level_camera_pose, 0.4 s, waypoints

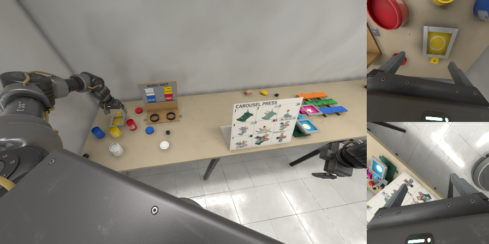R 590 524 193, 24 94 24, -48 33 -81, 110. L -463 627 585, -4 98 21, -100 -4 -2, 110. Base. Head 20 52. Camera 728, 0 78 62, 100 0 0
R648631298524594524452533419110 L384657396496598521400496498110 B500500500 E500500

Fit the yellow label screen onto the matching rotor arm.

L376671398497598517402500482110 E499500
